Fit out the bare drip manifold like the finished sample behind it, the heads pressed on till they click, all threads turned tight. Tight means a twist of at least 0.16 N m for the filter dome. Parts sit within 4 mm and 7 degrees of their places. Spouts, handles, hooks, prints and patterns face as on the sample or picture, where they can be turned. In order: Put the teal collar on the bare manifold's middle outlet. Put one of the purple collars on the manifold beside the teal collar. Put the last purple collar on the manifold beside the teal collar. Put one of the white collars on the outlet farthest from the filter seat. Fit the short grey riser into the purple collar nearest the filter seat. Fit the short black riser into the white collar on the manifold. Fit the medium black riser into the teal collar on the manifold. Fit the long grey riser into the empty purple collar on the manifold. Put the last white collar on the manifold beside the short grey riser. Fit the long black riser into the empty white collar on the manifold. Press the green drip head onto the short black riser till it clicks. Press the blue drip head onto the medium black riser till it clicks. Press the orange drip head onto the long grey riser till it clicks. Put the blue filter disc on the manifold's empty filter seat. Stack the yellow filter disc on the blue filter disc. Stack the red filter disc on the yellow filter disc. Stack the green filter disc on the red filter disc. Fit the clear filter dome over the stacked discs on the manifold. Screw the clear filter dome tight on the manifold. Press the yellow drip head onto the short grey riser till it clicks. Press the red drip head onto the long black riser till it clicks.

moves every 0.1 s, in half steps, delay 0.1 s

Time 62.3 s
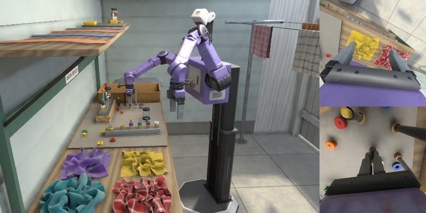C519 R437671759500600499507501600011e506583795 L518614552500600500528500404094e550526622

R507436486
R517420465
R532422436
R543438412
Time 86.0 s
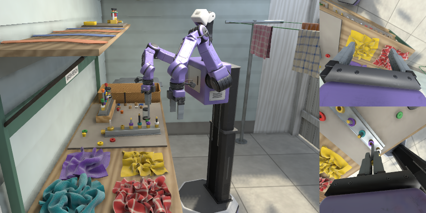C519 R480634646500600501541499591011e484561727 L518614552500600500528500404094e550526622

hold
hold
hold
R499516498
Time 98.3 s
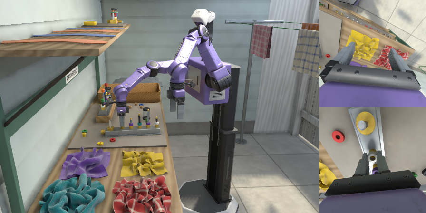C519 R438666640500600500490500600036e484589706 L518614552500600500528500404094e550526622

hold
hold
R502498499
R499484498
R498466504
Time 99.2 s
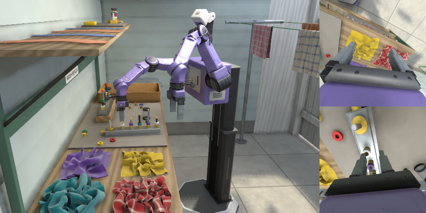C519 R437656649500600500490500600036e481579718 L518614552500600500528500404094e550526622

R489472625
R489476625501500497492
R490480624
R490482624
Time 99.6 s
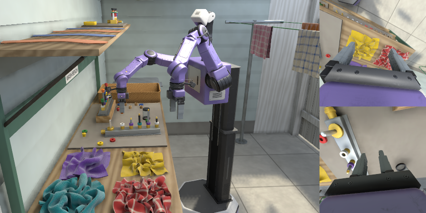C519 R435651672500600500490500600028e480573739 L518614552500600500528500404094e550526622

R490484626
R490486626
R488488628
R489488625
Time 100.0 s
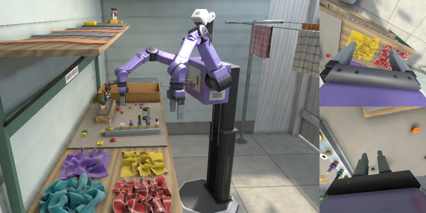C519 R433648695500600500490500600028e483570758 L518614552500600500528500404094e550526622

R489488625
R490490626
R490490626
R489492625
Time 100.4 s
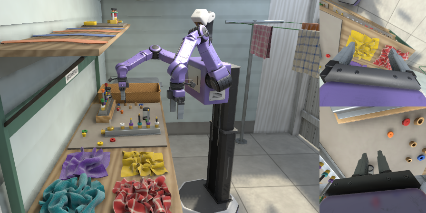C519 R430645718501600500490500600028e490569773 L518614552500600500528500404094e550526622

R489492625
R489492625
R489494625
R489496625
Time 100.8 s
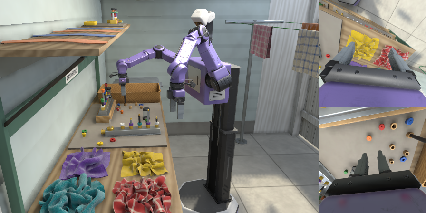C519 R428643741501600500490501600028e498571784 L518614552500600500528500404094e550526622

R489498625
R489498625
R490502619
R490506609
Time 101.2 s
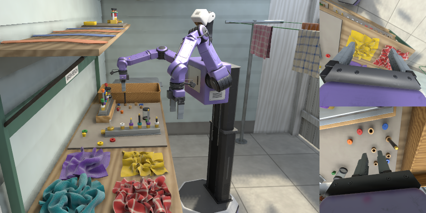C519 R426643764501600499490501600028e504574791 L518614552500600500528500404094e550526622

R492510582501500502500
R494512557
R497510528
hold
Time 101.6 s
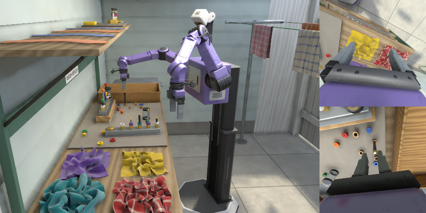C519 R425644777500600500490501600028e506576793 L518614552500600500528500404094e550526622

hold
hold
hold
hold
hold
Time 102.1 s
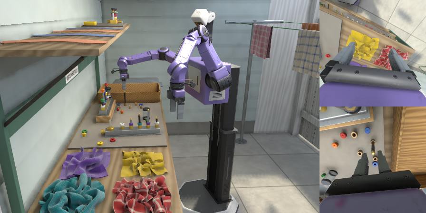C519 R425645777500600500490500600028e506576793 L518614552500600500528500404094e550526622

hold
R503516498
R504532499
R506550501
R503556501
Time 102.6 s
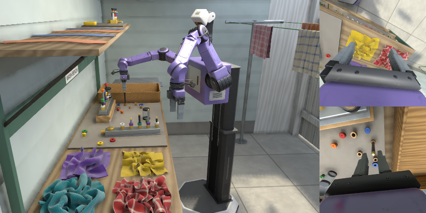C519 R425649777500600500490500600028e506577793 L518614552500600500528500404094e550526622

R500552500
R499540498
R500524500
hold
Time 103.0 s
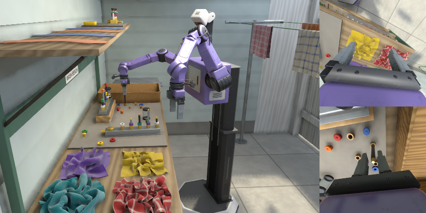C519 R425657777500600500490500600028e504579792 L518614552500600500528500404094e550526622

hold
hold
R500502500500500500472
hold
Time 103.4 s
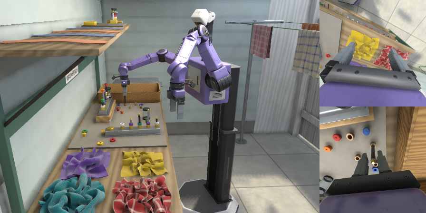C519 R425657777500600500490500600011e504579792 L518614552500600500528500404094e550526622

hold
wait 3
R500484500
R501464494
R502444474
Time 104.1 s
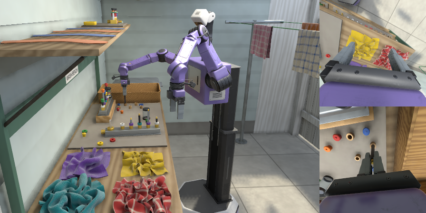C519 R425655777500600500490500600011e505578793 L518614552500600500528500404094e550526622

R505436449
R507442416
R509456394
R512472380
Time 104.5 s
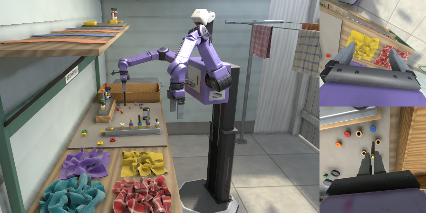C519 R426644766500600500490500600000e504574791 L518614552500600500528500404094e550526622

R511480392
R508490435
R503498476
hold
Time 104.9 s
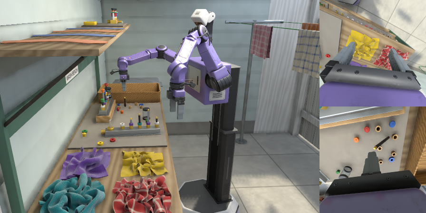C519 R428641749500600501490499600000e501571787 L518614552500600500528500404094e550526622

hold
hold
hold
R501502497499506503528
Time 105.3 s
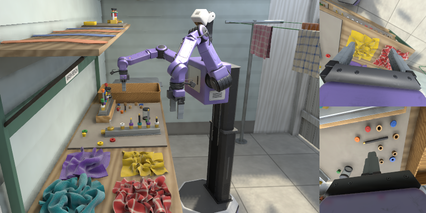C519 R428641750500600500490500600000e501571787 L518614552500600500528500404094e550526622

R499504498499512506500
R498510497499520510500
R498516497500528514500
R497522495502534518500
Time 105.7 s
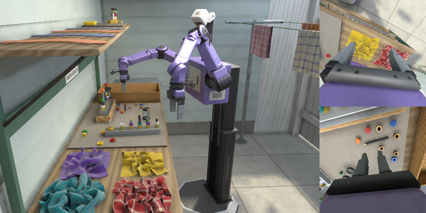C519 R428642749496600500499500600028e503572789 L518614552500600500528500404094e550526622

R497522495503536519500
R497524495503536519500
R497524495503536519500
R498526497505538518500
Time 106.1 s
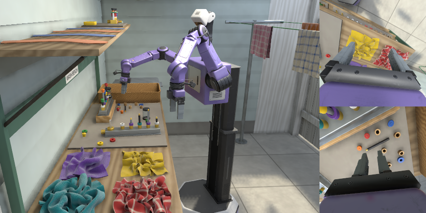C519 R427645748484599504522500597028e505574792 L518614552500600500528500404094e550526622

R499526498508538519500
R499526498508538519500
R499526498509538518500
R497526499509538518500
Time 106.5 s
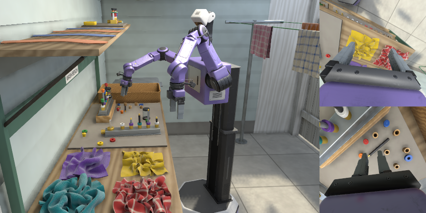C519 R427650748474596513545500589028e504575791 L518614552500600500528500404094e550526622

R499526498511538517500
R499526498513538516500
R500526500512538514500
R500526500513538513500
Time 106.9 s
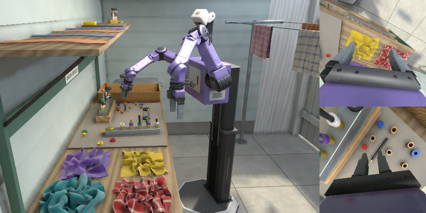C519 R426655748469591527566500575028e499574786 L518614552500600500528500404094e550526622

R503526501513538513500
R503526501515538512500
R504526499517538511500
R504526499518538510500
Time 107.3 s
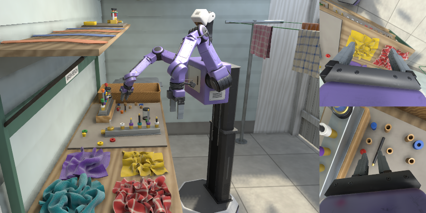C519 R427659748471586542582500557028e492574778 L518614552500600500528500404094e550526622

R504526499518538510500
R504526499517536508500
R504526499519536507500
R506526501518536505500
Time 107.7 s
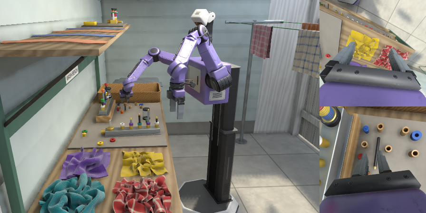C519 R428664748478578558594500535028e485575767 L518614552500600500528500404094e550526622

R506524498517534503500
R506520498512526504500
R505516497508518502500
hold
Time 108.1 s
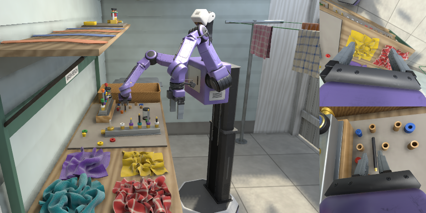C519 R429668748489572569599500516028e481579758 L518614552500600500528500404094e550526622

hold
hold
R501512502501500502500
R501524504
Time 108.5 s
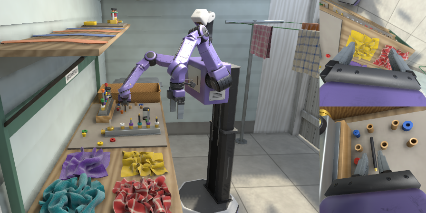C519 R429669748491571570599500513028e481580757 L518614552500600500528500404094e550526622

R501540504
R499544503500502500500
R500542500
R500534500500500500500
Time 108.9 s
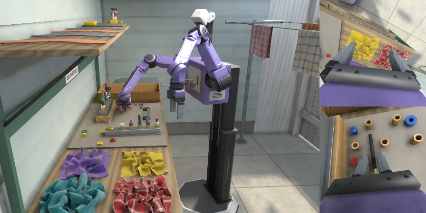C519 R429676748491570570599500512028e480585755 L518614552500600500528500404094e550526622

R500520500
hold
hold
R500502500500500500472
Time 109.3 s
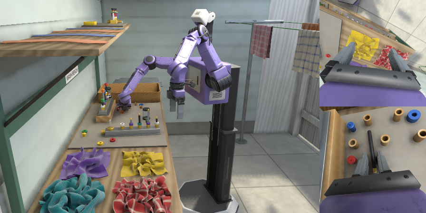C519 R429678748491570571599500512028e480586755 L518614552500600500528500404094e550526622

hold
hold
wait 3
R500484500
R501462497
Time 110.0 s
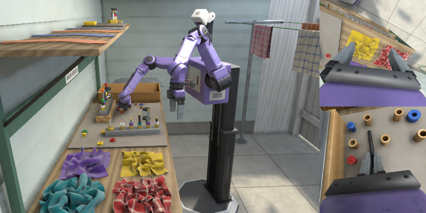C519 R429678748491570571599500512011e480586755 L518614552500600500528500404094e550526622

R502436477490500499500
R505424453479500497500
R507424426469500496500
R508436411462502494500
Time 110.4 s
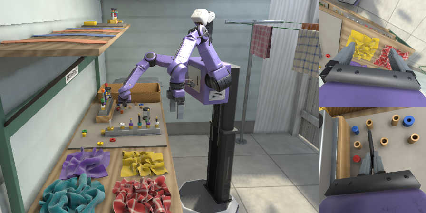C519 R429666743491576564599500513011e482577759 L518614552500600500528500404094e550526622

R509448401458502494500
R507456397455502494500
R507464397453500495500
R508466396453502495500
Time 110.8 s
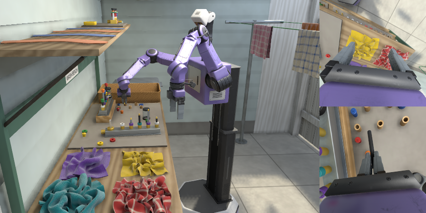C519 R431656724495591542599500512011e483575762 L518614552500600500528500404094e550526622

R508470396455502496500
R510472395456502495500
R508474396456500495500
R507474395453500495500
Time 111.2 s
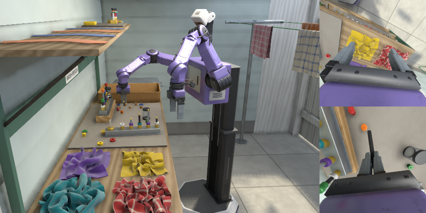C519 R433650705498599515599500511011e483577762 L518614552500600500528500404094e550526622

R507476395453502495500
R508476396453502495500
R508476396455502496500
R508478396455500496500
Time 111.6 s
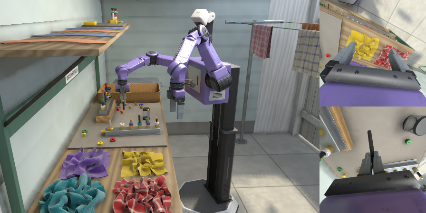C519 R435644686502599486599500511011e482581761 L518614552500600500528500404094e550526622

R507480395455500496500
R507480395453502495500
R507482395453502495500
R508482396452502496500
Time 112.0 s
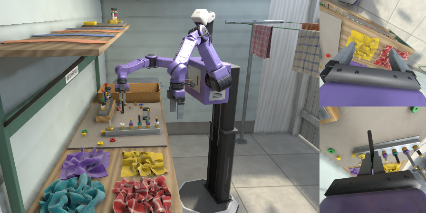C519 R436640666504591459599500510011e481587758 L518614552500600500528500404094e550526622

R509488401455502496500
R507492409457502497500
R505502427467502498500
R503508450477502498500
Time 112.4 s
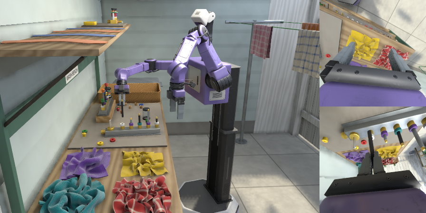C519 R438637649506576435600500510011e480594754 L518614552500600500528500404094e550526622

R501510473
R502506489494500499500
hold
hold
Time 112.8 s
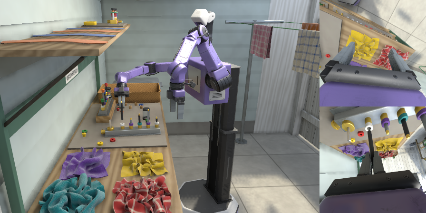C519 R438637644507571430600500509011e480597753 L518614552500600500528500404094e550526622

hold
R500514493498500501500
R500524486
R500532486497500499500
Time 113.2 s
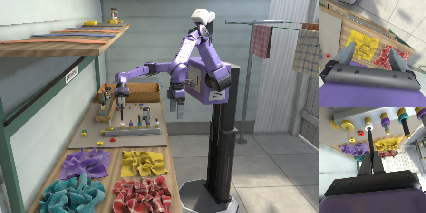C519 R438639643507570429600500509011e480598752 L518614552500600500528500404094e550526622

R499530491
R499528496
R502526499
R501530502
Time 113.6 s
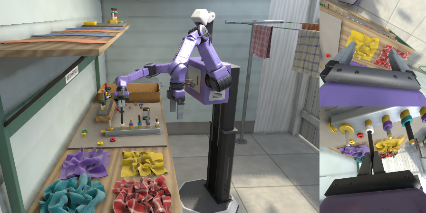C519 R438644641507570429600500509011e480600751 L518614552500600500528500404094e550526622

R500532500
R500536500
R500538500
R501542497
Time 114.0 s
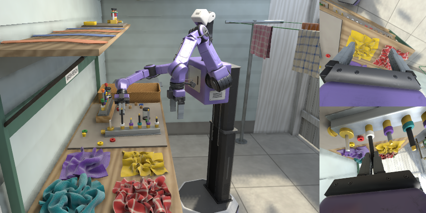C519 R438648641506569428600501509011e480603751 L519614552500600500528500404094e550526622

R498544494
R498536494
hold
R501524497
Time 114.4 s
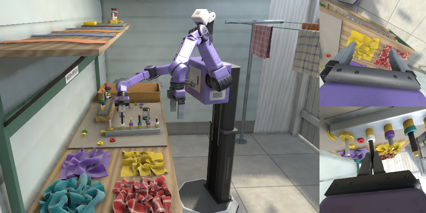C519 R438651641506569427600501509011e480604750 L519614552500600500528500404094e550526622

hold
R501524497504500499500
hold
hold
R498514501
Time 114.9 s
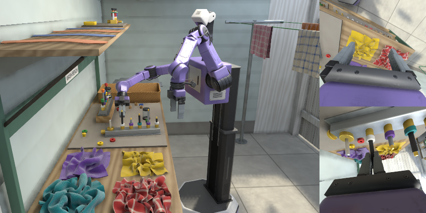C519 R438651641506569428600501509011e480604750 L519614552500600500528500404094e550526622

R499506503
hold
R499504503504500499510
hold
